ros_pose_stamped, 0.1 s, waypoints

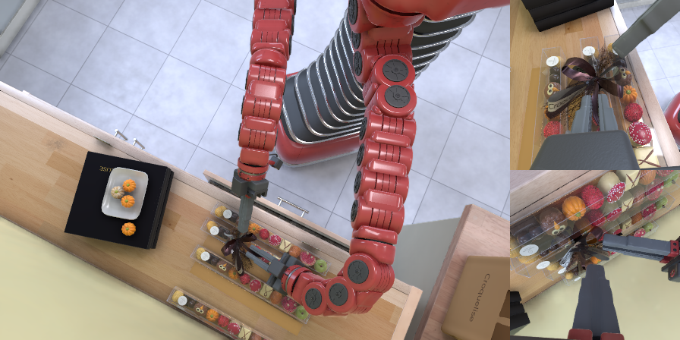R 505 520 106, 34 75 -57, -48 66 58, 0. L 497 586 65, 50 -52 -69, -72 -69 0, 8. Camera 495 573 1029, -5 -19 -98, -97 25 1
right_pose: {position: {x: 0.5047, y: 0.5202, z: 0.1062}, orientation: {x: -0.162, y: 0.872, z: 0.379, w: 0.263}}
right_gripper: {position: 0.0000}
left_pose: {position: {x: 0.4968, y: 0.5856, z: 0.0651}, orientation: {x: 0.844, y: -0.362, z: 0.365, w: 0.154}}
left_gripper: {position: 0.0077}

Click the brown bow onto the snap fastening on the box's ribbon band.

right_pose: {position: {x: 0.4952, y: 0.4974, z: 0.1241}, orientation: {x: -0.166, y: 0.872, z: 0.382, w: 0.257}}
left_pose: {position: {x: 0.4968, y: 0.5857, z: 0.0653}, orientation: {x: 0.843, y: -0.362, z: 0.366, w: 0.156}}
left_gripper: {position: 0.0000}
